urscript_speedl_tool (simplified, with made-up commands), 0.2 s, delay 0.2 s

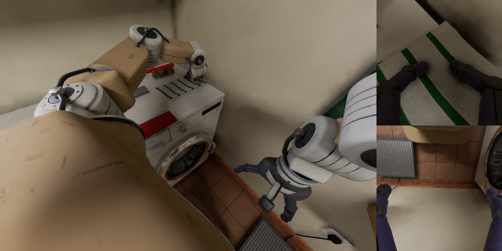R 193 380 86, 0 100 0, -61 0 79, 126, tips 0 -74 146, 0 74 147. L 29 411 742, -6 62 78, 100 0 7, 27, tips 0 22 146, 0 -22 147. Camera 427, 0 76 65, 100 0 0

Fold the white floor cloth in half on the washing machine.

right: speedl(in_tool([0.000, 0.000, 0.000, 0.00, 0.00, 0.00]), a=5)
right: rq_move(0)
right: set_thumb([0.000, 0.000, 0.000])
right: set_index([0.000, 0.000, 0.000])
left: speedl(in_tool([-0.028, 0.008, -0.036, 0.00, 0.00, 0.00]), a=5)
left: rq_move(199)
left: set_thumb([0.000, 0.005, 0.001])
left: set_index([0.000, 0.000, 0.000])
